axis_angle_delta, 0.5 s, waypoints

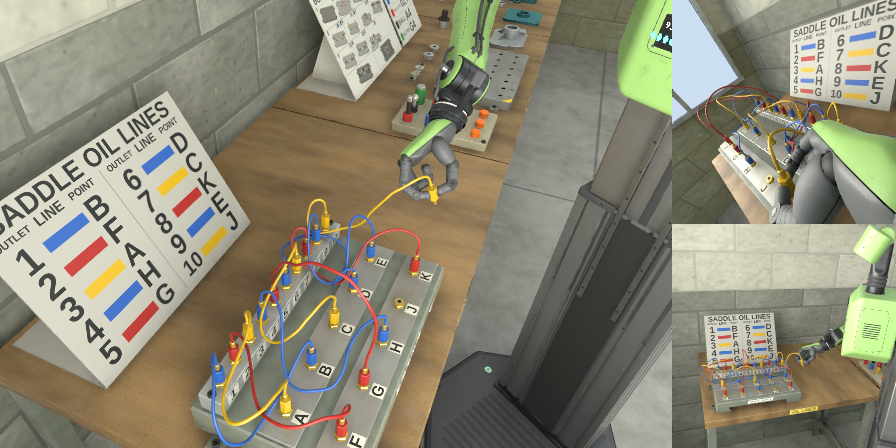R 302 -186 189, 25 76 -59, 87 -44 -20, 2, tips 18 34 106, 19 57 108, 7 45 63, -10 43 55. Base. Camera 823 254 706, -45 -61 -65, -82 58 3

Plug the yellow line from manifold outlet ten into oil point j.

position: 0.0 0.0 0.0; gripper: 0.0; thumb: 0.2 1.8 -1.1; index: 0.4 -1.9 -1.3; middle: 0.0 0.0 0.0; ring: 0.0 0.0 0.0
base: 0.0 0.0 15.2
